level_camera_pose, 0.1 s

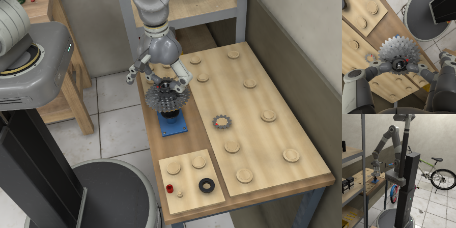R -82 610 686, 0 100 -1, -84 0 55, 33, tips 0 -29 157, 30 108 170, 0 28 159, -30 108 170. Base. Camera 1567, -8 73 68, 99 11 0
R480653422500600499416500555033t500500500i500500500m500500500r500500500 B500500500

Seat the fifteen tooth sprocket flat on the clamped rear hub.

R480653422500600500416500555018t500503500i500499500m500494499r500501499
